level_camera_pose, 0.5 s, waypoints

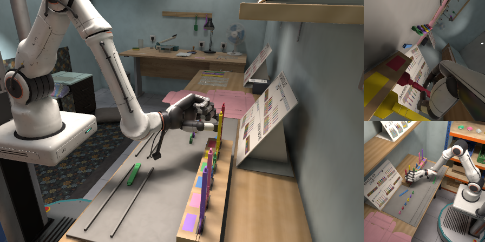R 150 354 775, 98 0 -19, 19 -3 98, 2, tips 25 49 154, 26 81 156, 9 64 89, -15 61 79, -31 60 72. Base. Camera 1315, 1 42 91, 100 -3 0
R538589444598500481519497598002t500500500i500500500m500500500r500500500l500500500 B500500500

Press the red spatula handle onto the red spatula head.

R537591444598500481519497598000t502515492i502487493l501500500
